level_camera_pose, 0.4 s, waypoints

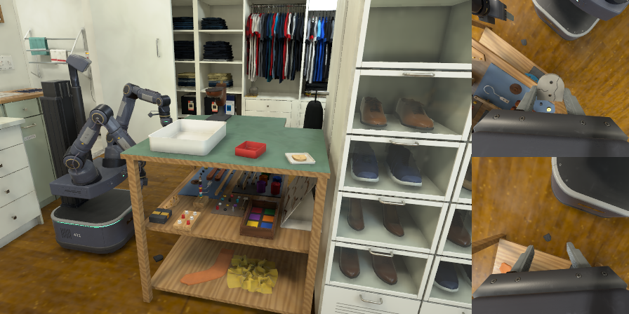R -556 813 1555, -11 99 -2, -20 0 98, 66. L -442 527 1841, 0 100 0, -35 0 94, 52. Base. Camera 1243, 0 34 94, 100 -1 0
R361703639489599498480500598066 L390632710500600500465500594052 B500500500

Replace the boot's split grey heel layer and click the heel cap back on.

R369740637497600498455500589066 L390632710500600500465500594042
